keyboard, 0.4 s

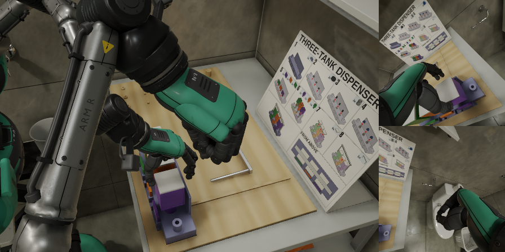R 31 327 302, 0 100 0, 98 0 -21, 0, tips 15 40 124, 17 51 125, 7 44 68, -10 41 61, -22 40 55. L -40 571 454, 0 100 -1, -94 0 -33, 67, tips 15 -6 124, 24 -87 125, 6 -88 126, -10 -41 64, -22 -40 58. Base. Camera 729, 0 68 73, 100 0 0

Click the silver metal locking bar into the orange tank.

L> d17 r33 w32 little -1 0 1
